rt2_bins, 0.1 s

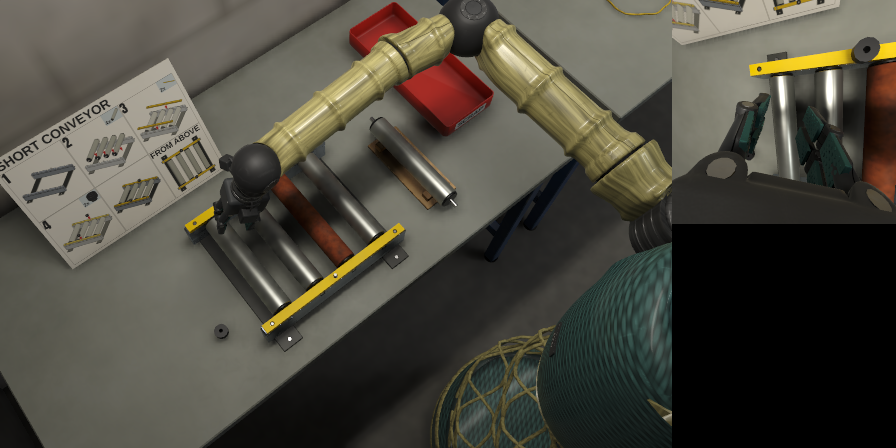R 856 -51 159, 30 8 -95, -76 -58 -29, 46. Base. Camera 457 398 1371, 15 -38 -91, -94 -35 -1

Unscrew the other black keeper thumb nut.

0 131 110 127 133 139 93 150 128 128 128
